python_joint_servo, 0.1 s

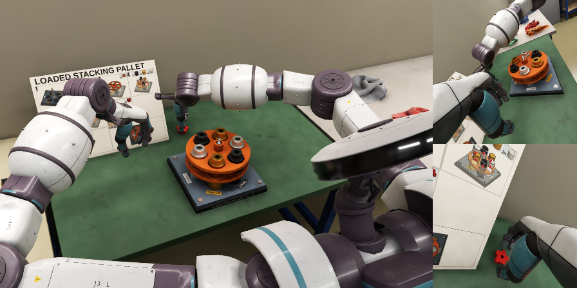R joints 134 7 -105 69 -115 75 -93, 943 99 54, 0 0 -100, 94 -34 0, 46, tips 21 25 153, 33 91 154, 9 91 154. L joints 125 73 -72 107 107 -70 -20, 690 331 194, 0 -1 -100, -57 82 -1, 47, tips 22 -25 153, 34 -91 154, 9 -92 155. Torso joints 280. Base. Camera -185 485 921, 70 -34 -63, -37 -92 8
right.servo_j([2.345, 0.127, -1.837, 1.198, -2.000, 1.318, -1.622])
right.gripper.move(0.046)
right.move_thumb(0.021, 0.025, 0.153)
right.move_index(0.033, 0.091, 0.154)
right.move_middle(0.009, 0.091, 0.154)
left.servo_j([2.175, 1.265, -1.262, 1.875, 1.876, -1.229, -0.357])
left.gripper.move(0.047)
left.move_thumb(0.022, -0.025, 0.153)
left.move_index(0.034, -0.091, 0.154)
left.move_middle(0.009, -0.092, 0.155)
torso.move(0.280)
base.move(0.000, 0.000, 0.000)

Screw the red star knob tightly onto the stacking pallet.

right.servo_j([2.344, 0.127, -1.838, 1.201, -2.004, 1.316, -1.618])
right.move_thumb(0.021, 0.024, 0.153)
right.move_index(0.033, 0.092, 0.154)
right.move_middle(0.009, 0.092, 0.154)
left.move_thumb(0.022, -0.024, 0.153)
left.move_index(0.033, -0.091, 0.154)
